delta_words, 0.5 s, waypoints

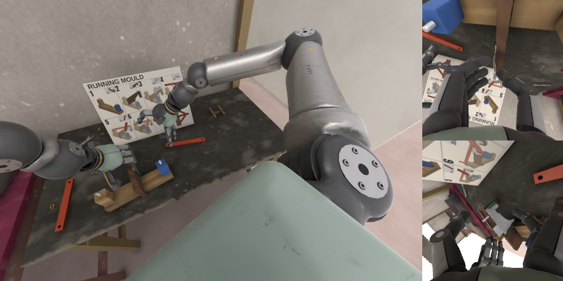R -250 441 405, -69 72 -3, 71 67 -21, 81, tips 0 -55 145, 23 102 129, 0 44 145, -23 101 131. L -315 443 258, -7 86 50, -88 18 -44, 15, tips 0 17 144, 23 -15 146, 0 -16 147, -23 -15 146. Base. Camera 587, 0 79 62, 100 0 0

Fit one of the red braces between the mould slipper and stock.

R close 29t500516491i500500500m500485486r500502499 L up 9 near 3 tipaway 0 open 1t500501501i500500500m500500500r500499499 B500500500
